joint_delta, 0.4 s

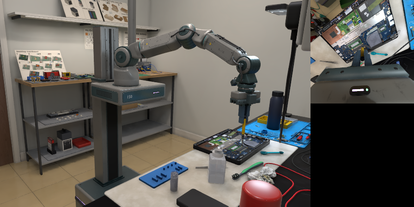R joints -20 69 -35 54 37 65 14, 745 69 131, 2 1 -100, 43 90 2, 10. Torso joints 559. Base. Camera 1150 -848 409, -69 69 -23, 70 71 2

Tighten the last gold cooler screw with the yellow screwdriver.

R469537405480592537985490 T501
